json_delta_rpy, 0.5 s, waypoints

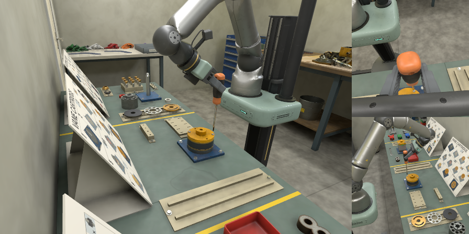R 396 243 244, -77 6 -63, 8 100 0, 33. Base. Camera 816 794 447, -40 -81 -42, -90 44 2

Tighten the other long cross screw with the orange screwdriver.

{"arm": {"position": {"x": 0.5, "y": 0.1, "z": -15.5}, "rotation": {"roll": 0.0, "pitch": -0.1, "yaw": 0.0}, "grip": 0.00}, "base": {"forward": 0.0, "left": -0.3, "turn_left": 0.0}}
